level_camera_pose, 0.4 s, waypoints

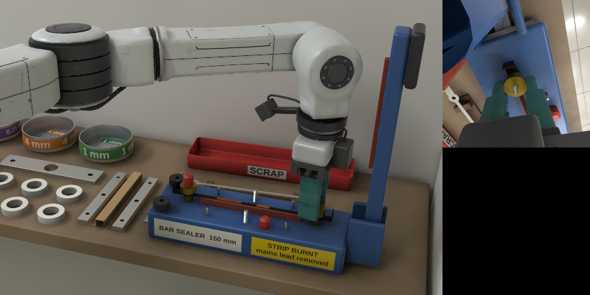R 148 538 820, 0 100 0, -41 0 -91, 24. Camera 618, 1 48 88, 100 -3 0
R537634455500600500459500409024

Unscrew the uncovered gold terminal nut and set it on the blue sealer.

R537634453500600500551500414019
